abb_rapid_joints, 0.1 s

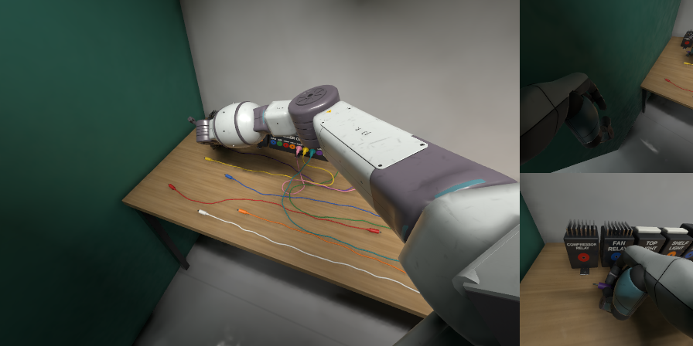R joints 99 21 -110 56 -135 62 -41, 987 -220 0, 40 15 -90, 33 -95 -1, 0, tips 25 44 133, 27 70 134, 9 54 80. L joints 114 87 -68 124 88 -87 51, 538 417 439, -14 -17 -98, -97 -19 17, 6, tips 24 -39 133, 26 -78 135, 9 -54 93. Torso joints 491. Base. Head -27 47. Camera 180 -36 656, 61 -31 -73, -45 -89 0
T_ROB_R: MoveAbsJ [99.5,21.1,-110.4,56.1,-134.8,62.4,-40.8], vmax, fine, tool0;
T_ROB_R: g_MoveTo 0.0;
T_ROB_R: Set_thumb [25.2,43.6,132.6];
T_ROB_R: Set_index [27.2,70.4,134.4];
T_ROB_R: Set_middle [9.0,54.2,80.5];
T_ROB_L: MoveAbsJ [114.5,87.1,-68.3,124.0,87.9,-87.1,51.2], vmax, fine, tool0;
T_ROB_L: g_MoveTo 6.2;
T_ROB_L: Set_thumb [24.0,-39.2,133.4];
T_ROB_L: Set_index [26.2,-77.7,135.3];
T_ROB_L: Set_middle [8.7,-54.0,92.6];
Set_torso [490.6];
Set_base [0.0,0.0,0.0];
Set_head [-27.0,47.0];

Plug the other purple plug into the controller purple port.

T_ROB_R: MoveAbsJ [101.1,22.3,-110.2,59.8,-134.8,64.7,-40.0], vmax, fine, tool0;
T_ROB_R: Set_thumb [25.7,54.6,127.6];
T_ROB_R: Set_index [29.2,60.4,129.4];
T_ROB_R: Set_middle [9.0,55.2,78.6];
T_ROB_L: MoveAbsJ [114.5,87.2,-68.3,124.0,87.9,-87.1,51.1], vmax, fine, tool0;
T_ROB_L: g_MoveTo 6.4;
T_ROB_L: Set_thumb [24.2,-38.9,133.6];
T_ROB_L: Set_index [25.9,-77.0,135.7];
T_ROB_L: Set_middle [8.7,-54.1,92.7];
Set_base [-0.1,0.0,0.0];
